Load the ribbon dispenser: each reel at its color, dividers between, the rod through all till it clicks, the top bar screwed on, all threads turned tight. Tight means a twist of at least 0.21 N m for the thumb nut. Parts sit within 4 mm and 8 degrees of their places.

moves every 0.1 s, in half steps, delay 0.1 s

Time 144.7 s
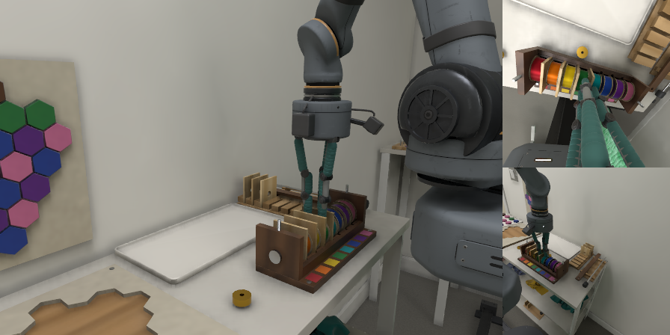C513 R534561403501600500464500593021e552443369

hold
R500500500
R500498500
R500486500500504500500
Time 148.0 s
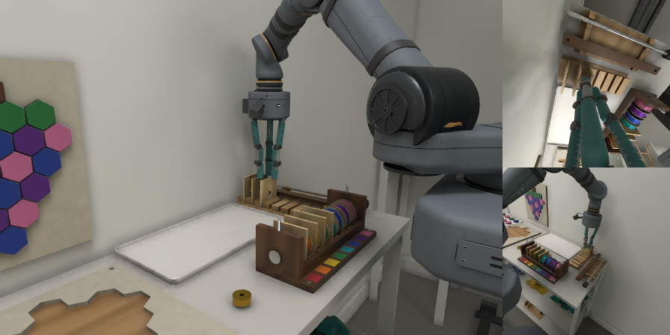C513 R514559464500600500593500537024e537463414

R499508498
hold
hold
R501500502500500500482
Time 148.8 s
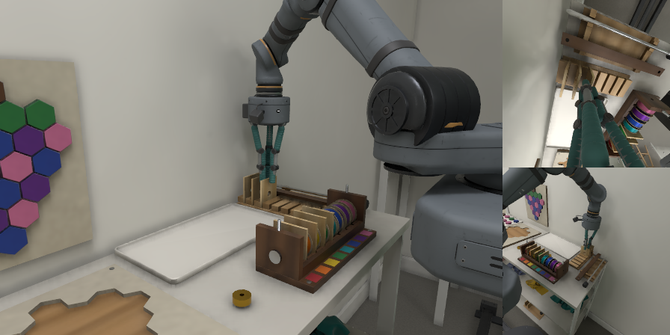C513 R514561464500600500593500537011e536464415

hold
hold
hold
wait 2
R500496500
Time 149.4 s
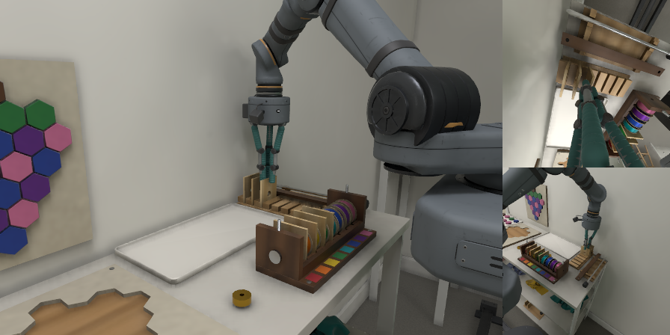C513 R514561464500600500593500537010e536464415

R499486498
R501476496500498500500
R508460485500488500500
R513448470500476500500
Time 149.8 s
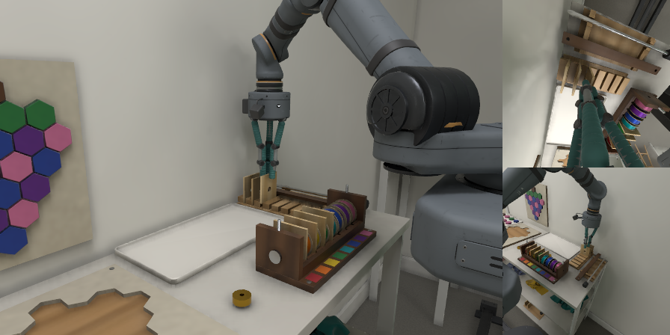C513 R514557463500600500592500538010e537462414

R523446448499460498500
R531450433499448498500
R536452423499440498500
R538456418497436499500
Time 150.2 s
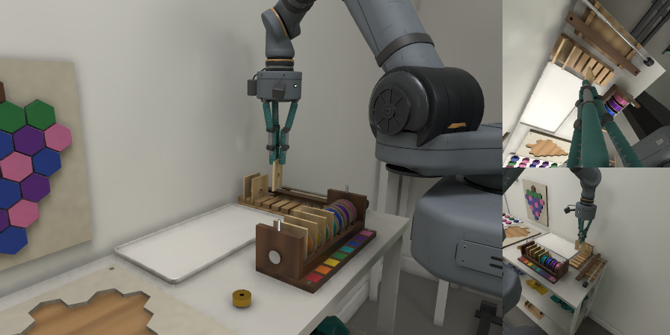C513 R520546451499600501575500566010e542453402

R538464418497436497500
R538472416497436497500
R539482413499436496500
R540492411499436498500
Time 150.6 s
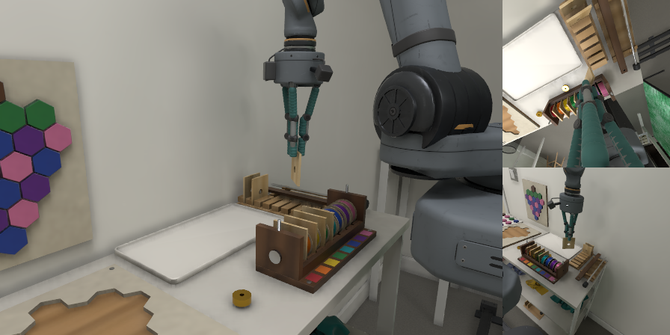C513 R528538433499600501535500594010e549444384

R542500410497436497500
R540506417497436497500
R529516436497442497500
R520524453499450498500
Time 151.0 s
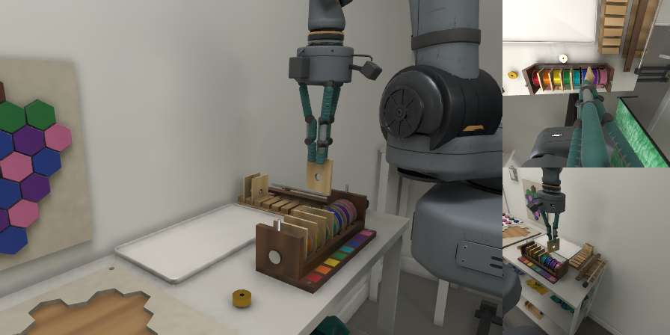C513 R537539414499600501487499599010e556440366

R511526475499464498500
R505524490499480498500
R501514497498490501500
hold
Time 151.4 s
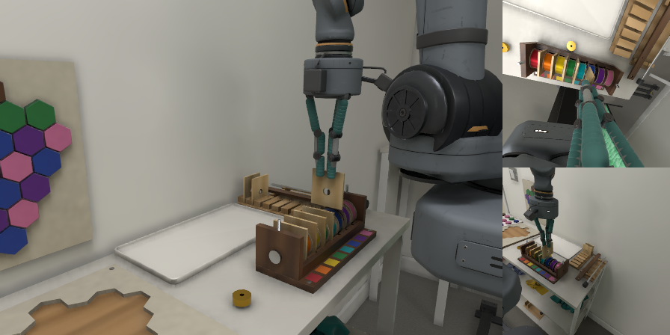C513 R539544409500600500464500593010e558440362

R500500500500500500500
hold
hold
hold
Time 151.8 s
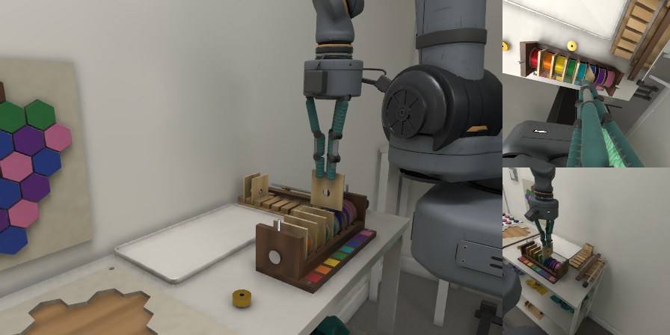C513 R539544409500600500463500593010e558440363

hold
R500502500
R498504501
R498512501501500497500
R498522501
R500532500
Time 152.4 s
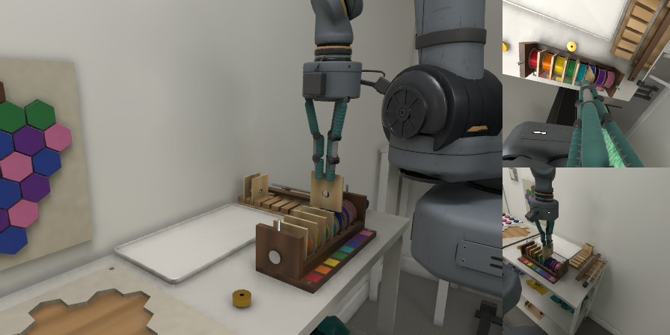C513 R539545409501600500463500593010e557440363

R501546497
R502554499
R501550502
R501540502
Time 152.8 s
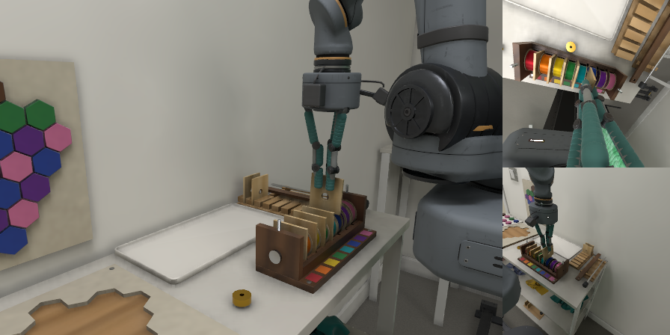C513 R539550409501600501463499593011e556440366

R500536500
R502536499
R502538499
R495502504500500500500
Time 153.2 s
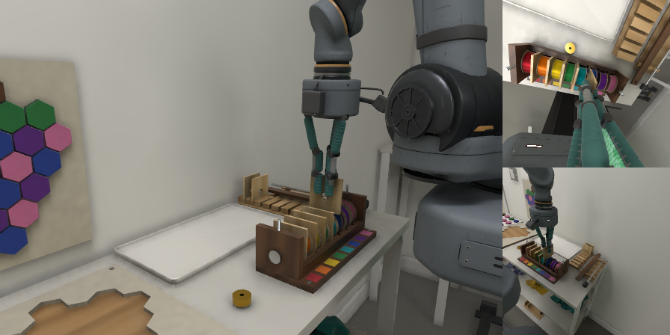C513 R539552410500600502463498593010e555441367

hold
R499504503
hold
hold
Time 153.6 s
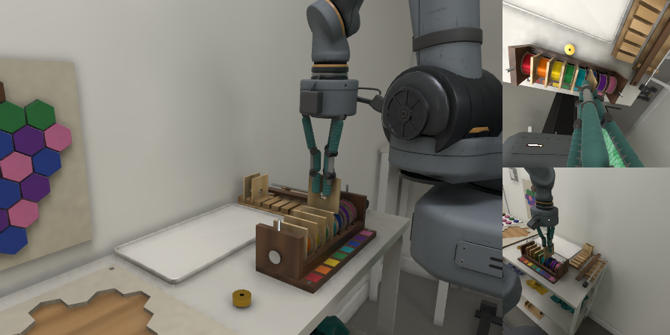C513 R538552410500600502463498593010e556441367

R500500500
R500498500
R500496500
R500492500
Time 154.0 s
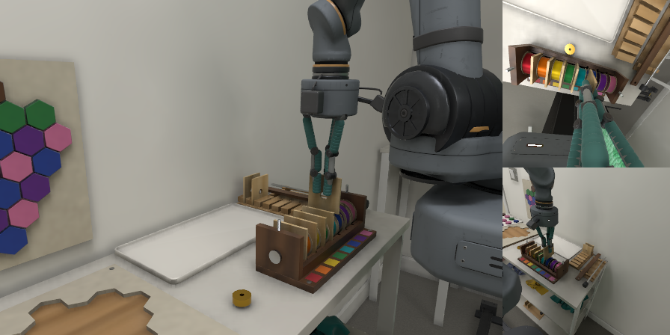C513 R538552410500600502464498593010e556441367

R497482503
R490468508
R473460520497500499500
R449460538
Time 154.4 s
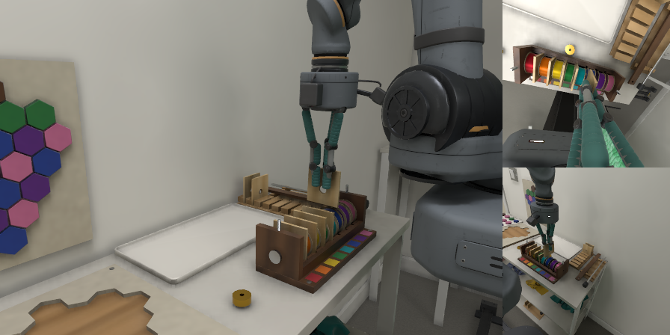C513 R537548411500600502463498593010e556440365

R430472555
R419492561
R424512557499500503500
R441528545
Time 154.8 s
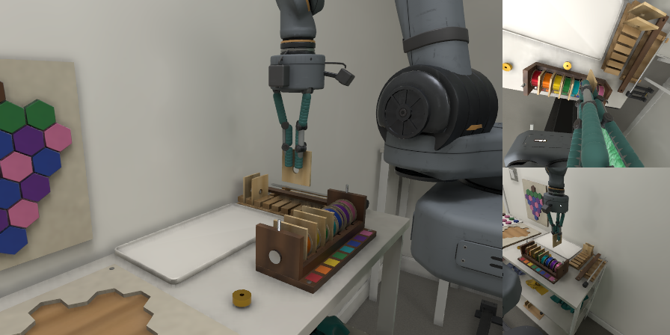C513 R523541421502600501463500593010e549442375

R458540531
R471548522
R478554516501500502500
R480554515
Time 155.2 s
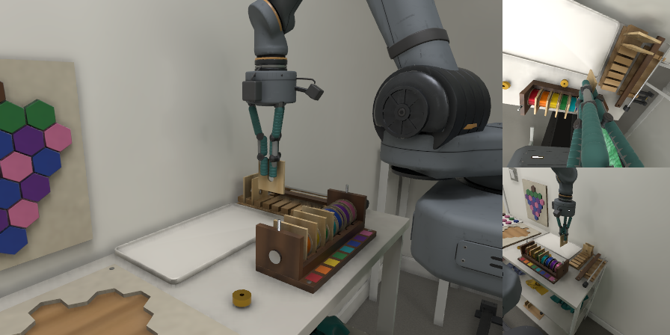C513 R513549429501600500463500593010e541447387

R480552515
R482550515
R485542511
R488530508498500501500
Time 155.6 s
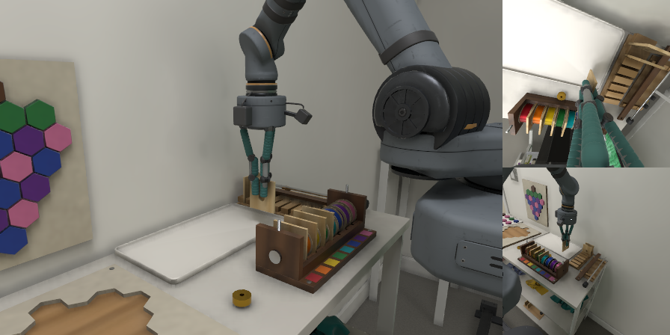C513 R509561432501600500463501593010e535452394

R493516504
R499506503
hold
hold
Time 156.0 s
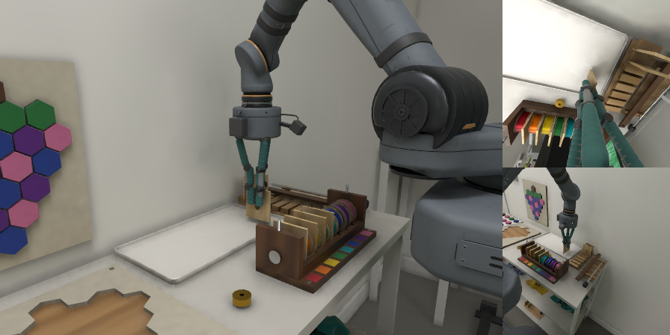C513 R507565433501600499463501593010e533454397

hold
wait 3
R500502500
R500506500
R500508500
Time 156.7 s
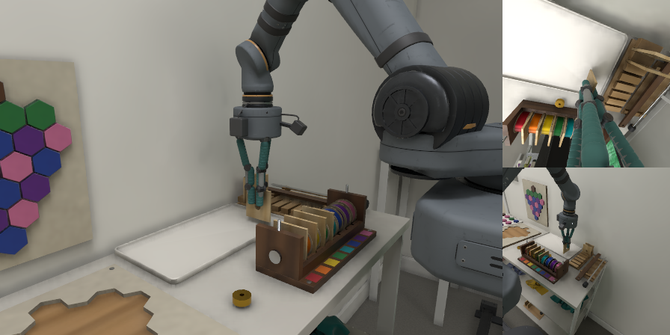C513 R507565433501600499463501593010e533454397

R500506500
R500506500
R500506500
R500506500
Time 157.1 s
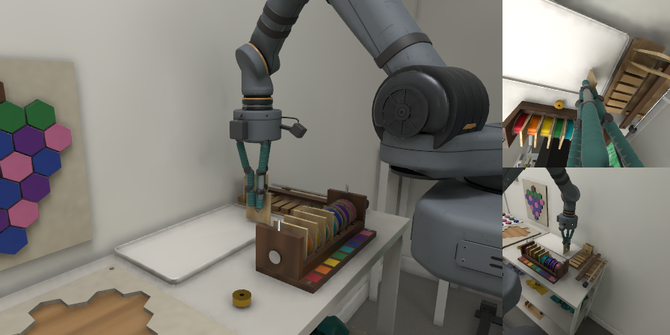C513 R507567433501600499463501593010e533455398

R499506498
R499504498
R500504500
hold
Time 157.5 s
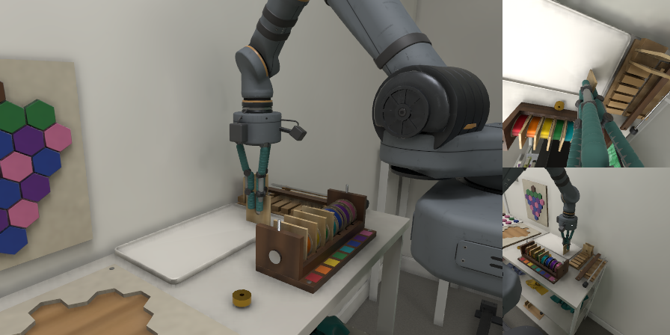C513 R507568433501600499463501593010e532456398

R500500500
hold
hold
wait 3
R500500500500500500510
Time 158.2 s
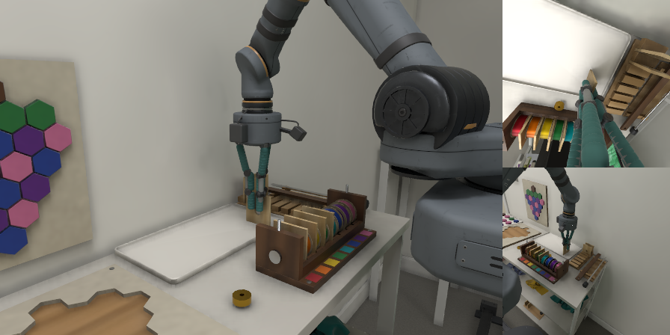C513 R507568433501600499463501593010e532456398

R500500500500500500508
hold
hold
hold
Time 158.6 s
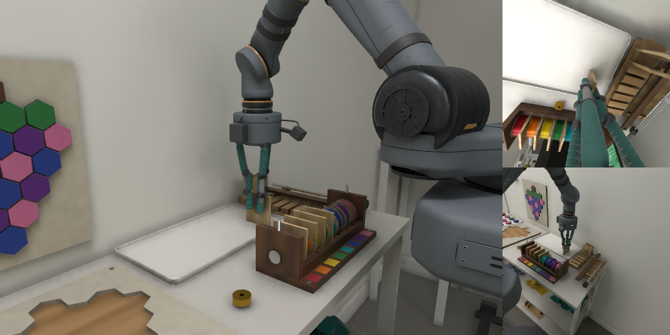C513 R507568433501600499463501593018e532456398

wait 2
R500494500
R500486500
R500482500
R500480500
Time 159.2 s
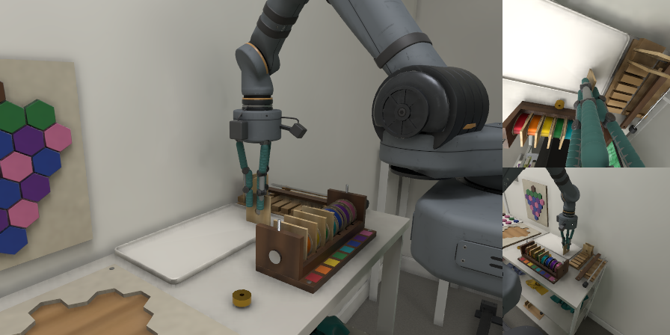C513 R507566433501600499463501593018e533455397

R499480503
R500484500
R500492500
R500498500
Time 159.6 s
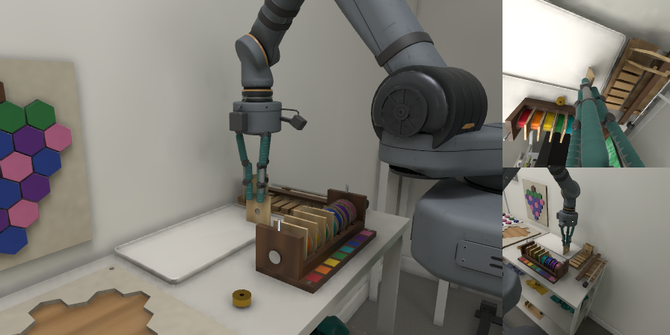C513 R507562433501600499463501593018e534453396

hold
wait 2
R500500500501500502488
hold
hold
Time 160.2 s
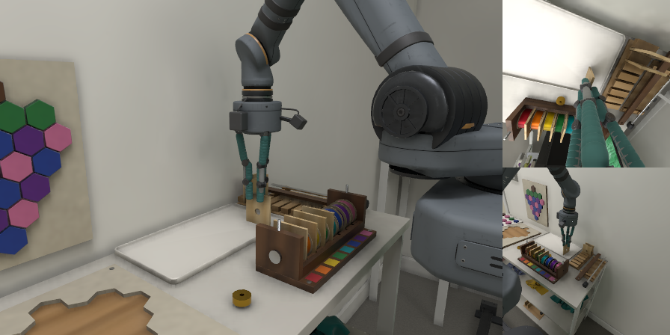C513 R507562433500600499463501593017e534453396

hold
R500500500
hold
hold
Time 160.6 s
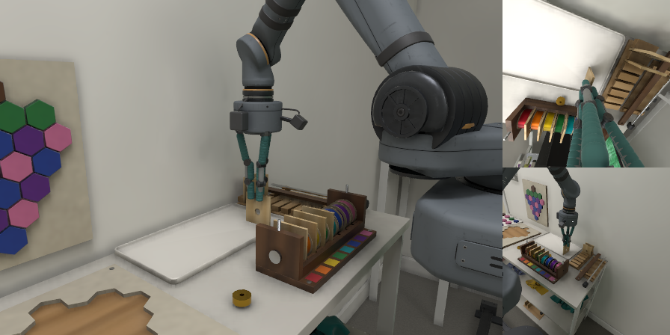C513 R507562433500600499463501593010e534453396

hold
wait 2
R500496500
R500486500
R503472497
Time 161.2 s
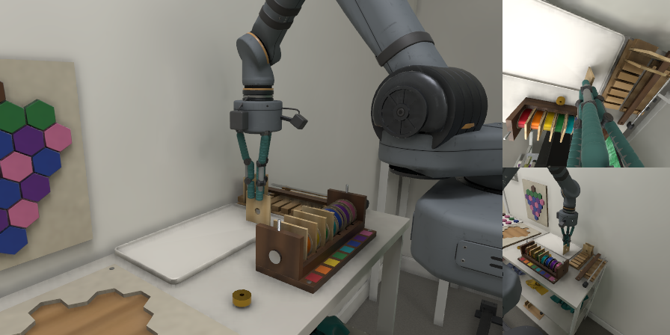C513 R507562433500600499463501593010e535453396

R513454489
R529438478
R546430466499502498500
R561430455
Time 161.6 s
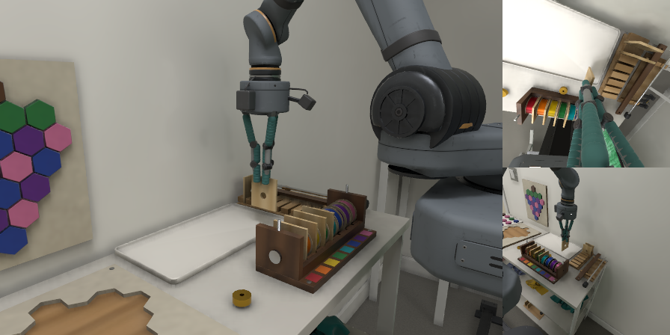C513 R512550430499600500463500593010e539448390

R571440447499500498500
R577456441
R580476438
R576496443
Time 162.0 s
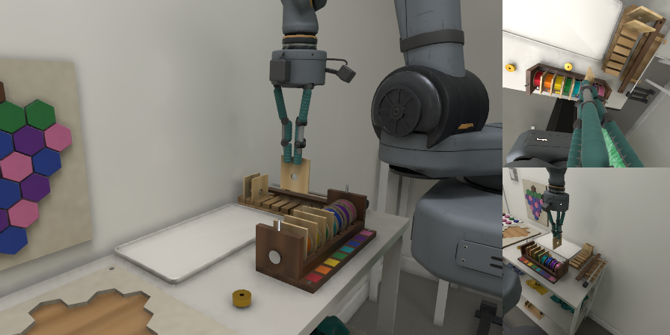C513 R527539418499600501464499593010e552441373

R559516455
R541526470
R520526485499500498500
R507520496
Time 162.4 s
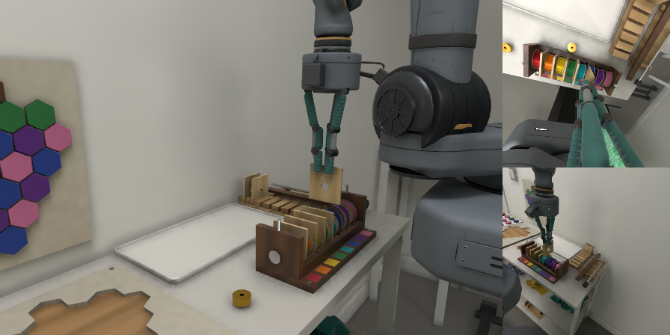C513 R539542409500600500464500593010e558440362

hold
hold
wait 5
R500502500
R498506501
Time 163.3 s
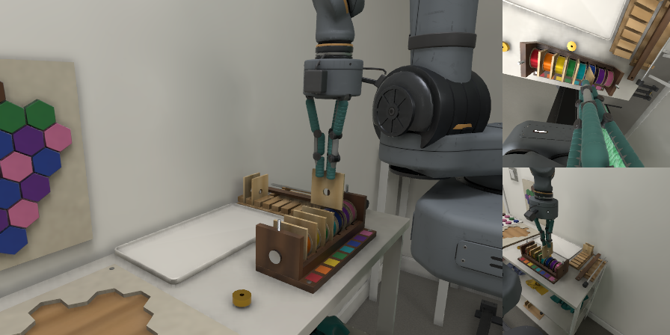C513 R539544409500600500464500593010e558440362

R498508501
R498508501
R500508500
R500508500
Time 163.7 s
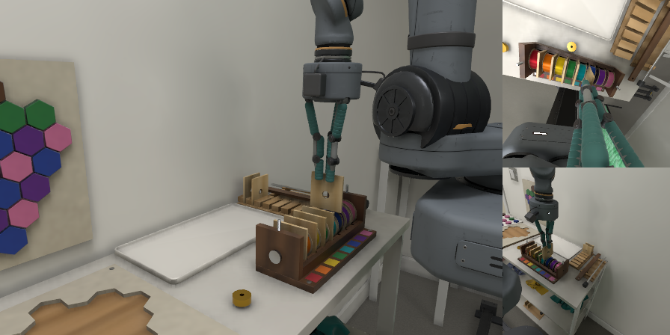C513 R539545409500600500464500593010e558440364

R500506500
R500506500
hold
hold
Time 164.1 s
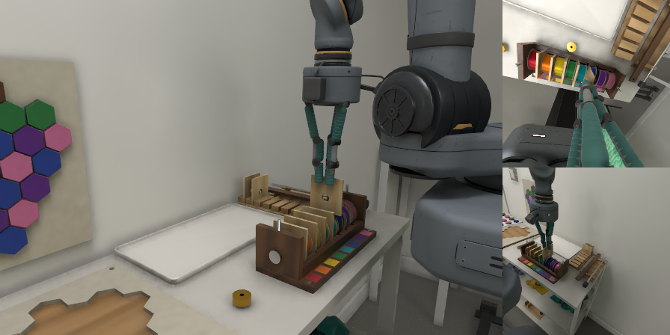C513 R539547409500600500464500593010e557440364

hold
R500514500
R500528500
R500532500
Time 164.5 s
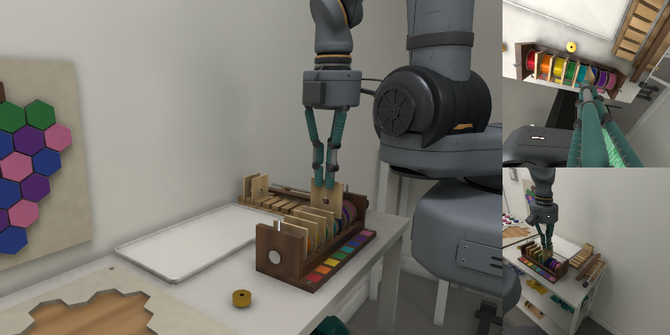C513 R539549409500600500464500593010e557440365

R500528500e488508515
R500522500
R502516499
R501512502
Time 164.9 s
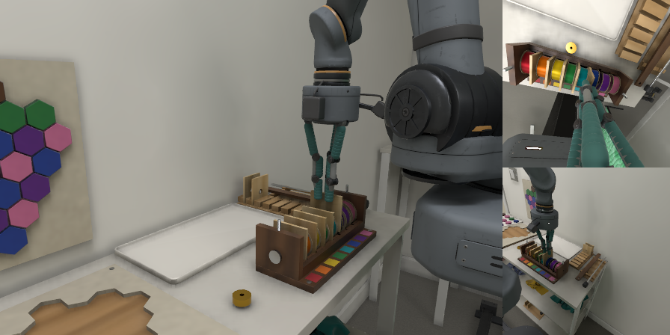C513 R539555409500600500464500593010e555441369

R501510502499500498500
hold
R499502498
hold
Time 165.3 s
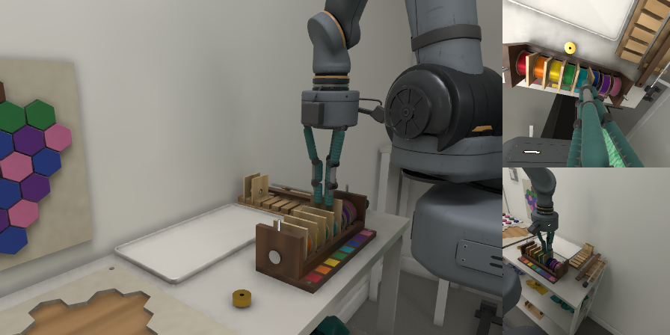C513 R539557410501600500464500593010e554442371

R500500500
R500500500
R500508500
R500514500
R500518500e496508508
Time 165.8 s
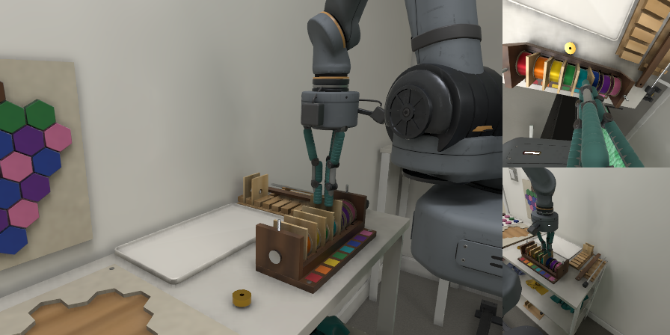C513 R539558409501600500464500593010e554442371

R500516500e497508505
R500508500e499504503
R500502500e500500500
Re500500500
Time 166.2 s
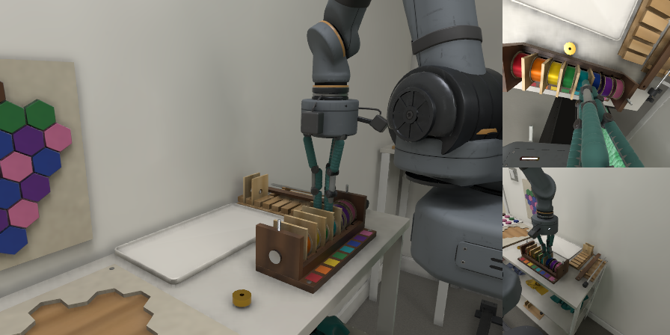C513 R539561409501600500464500593010e553443373

hold
R500502500500500500514
hold
hold
R500500500
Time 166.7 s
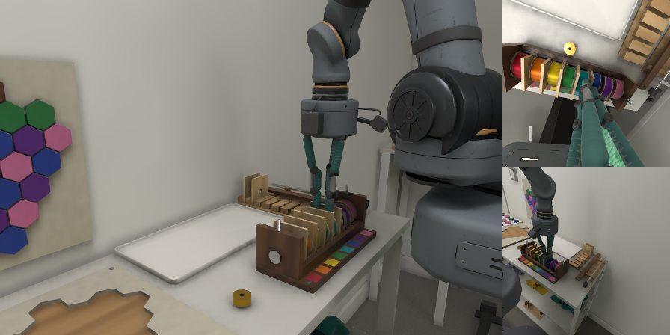C513 R539561409501600500464500593016e553443373

hold
hold
hold
R500500500
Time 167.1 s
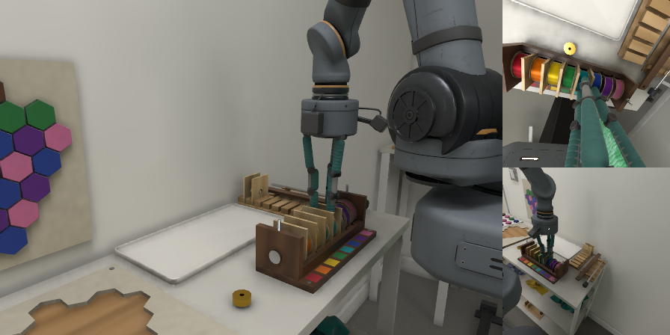C513 R539561409501600500464500593024e553443373

R501494502
R499480504500502500500
R497466511501508502500
R491462537501526502500
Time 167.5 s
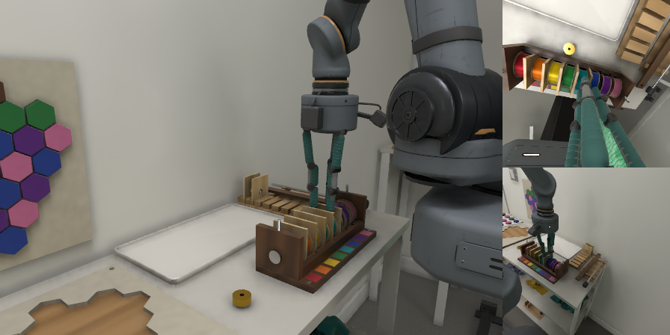C513 R539558410501600500465500594024e554443371

R483466564501546504500
R473482591500566506500
R464494609501580508500
R453500612501586510500
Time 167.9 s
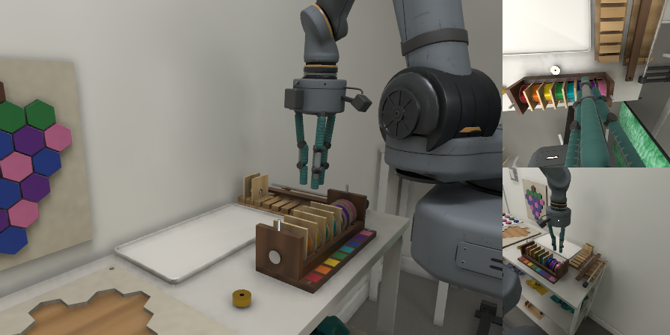C513 R534552426498600501505499600024e553443377

R443502609502586512500
R436500607500586513500
R433500604500586513500e469540571
R437506597502580512500
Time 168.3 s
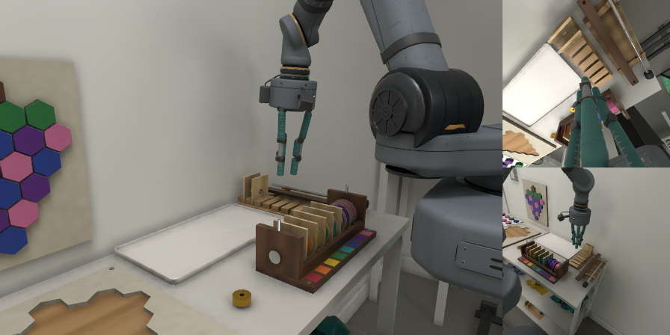C513 R523551447493600503559501581024e546449397

R447512581502568512500
R463514559501548510500
R478514535502528506500
R490508514503512503500
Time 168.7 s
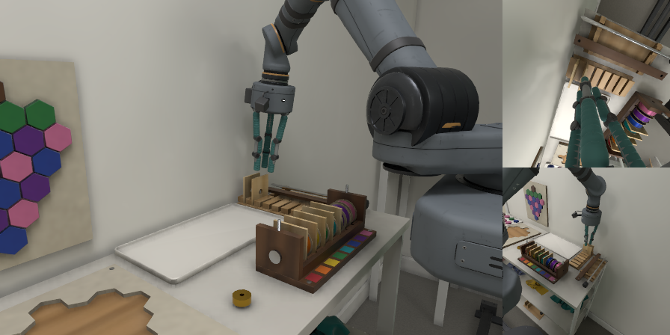C513 R512554466490599507592507540024e540457410

hold
hold
hold
R498500501
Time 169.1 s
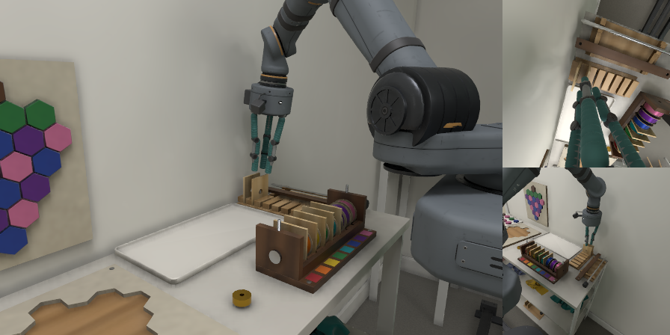C513 R511555466489599509593507537024e540458410

hold
hold
hold
R500500500500500500529
hold
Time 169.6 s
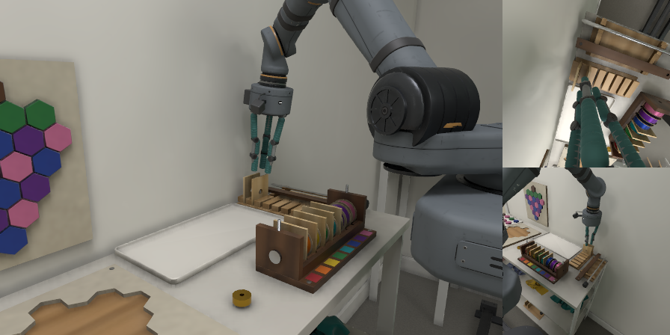C513 R511555467489599509593507537024e540458410

hold
hold
hold
hold
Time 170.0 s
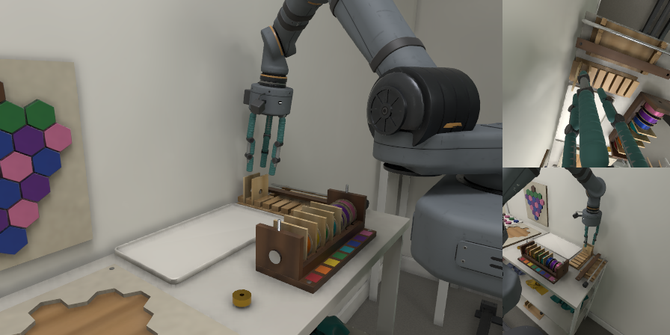C513 R511555467489599509593507537053e540458410

hold
R500502500
R500508500
R499516498
R499522498
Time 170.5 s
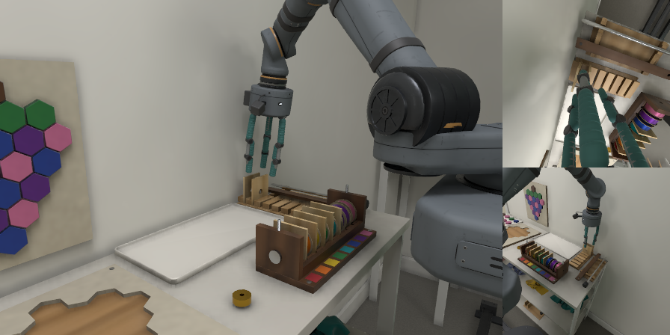C513 R511556466489599509593507537053e540458411

R500524500
R500522500
R500516500
R500510500
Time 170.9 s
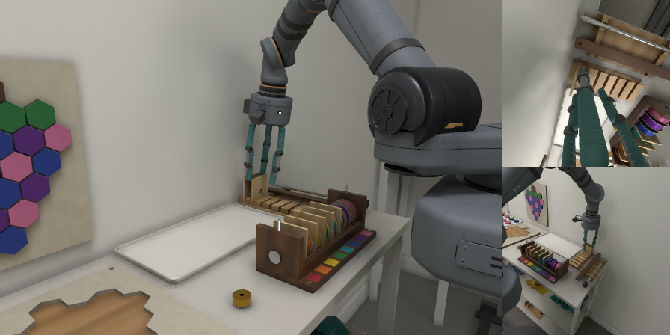C513 R510561466489599509593507537053e539460412

hold
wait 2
R500498500500500500460
R500500500500500500460
R500500500500500500460
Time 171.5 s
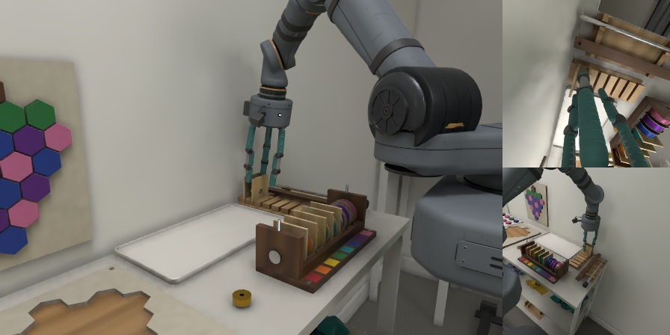C513 R510561466489599509593507537053e539461412

R500500500500500500460
R500500500500500500465
hold
hold
